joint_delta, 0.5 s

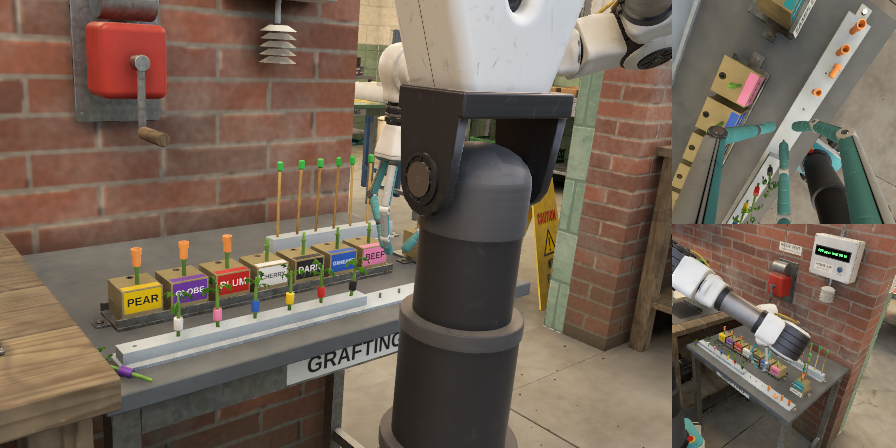R joints 53 57 -88 129 56 -81 -113, 398 -204 84, 0 0 -100, -99 -12 0, 29, tips 0 -21 200, 18 10 200, -18 10 200. Torso joints 462. Camera -446 414 401, 83 -49 -27, -50 -86 5

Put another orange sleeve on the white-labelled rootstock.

R461598493477483587411500t500500500i500500500m501500500
